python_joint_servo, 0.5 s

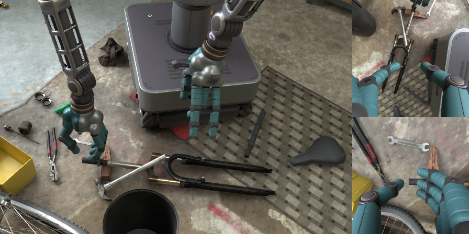R joints 65 106 17 58 57 -20 149, 430 -516 106, 10 -9 -99, 23 97 -6, 37, tips 0 -34 232, 37 31 234, 0 32 234, -37 31 235. L joints -8 92 -1 99 21 -12 -10, 472 -117 372, 2 -26 -97, -100 -5 -1, 60, tips 0 46 232, 37 -164 206, 0 -43 235, -37 -164 207. Torso joints 20. Camera 1372 -421 1402, -62 18 -76, 20 98 7
right.servo_j([1.135, 1.846, 0.289, 1.011, 0.998, -0.356, 2.598])
right.gripper.move(0.037)
right.move_thumb(0.000, -0.034, 0.232)
right.move_index(0.037, 0.031, 0.234)
right.move_middle(0.000, 0.032, 0.234)
right.move_ring(-0.037, 0.031, 0.235)
left.servo_j([-0.140, 1.605, -0.014, 1.724, 0.368, -0.210, -0.176])
left.gripper.move(0.060)
left.move_thumb(0.000, 0.046, 0.232)
left.move_index(0.037, -0.164, 0.206)
left.move_middle(0.000, -0.043, 0.235)
left.move_ring(-0.037, -0.164, 0.207)
torso.move(0.020)

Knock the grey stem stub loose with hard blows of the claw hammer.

right.servo_j([1.124, 1.880, 0.279, 0.955, 1.034, -0.337, 2.566])
right.move_index(0.037, 0.032, 0.234)
right.move_middle(0.000, 0.032, 0.235)
left.move_index(0.037, -0.164, 0.207)
left.move_middle(0.000, -0.044, 0.235)
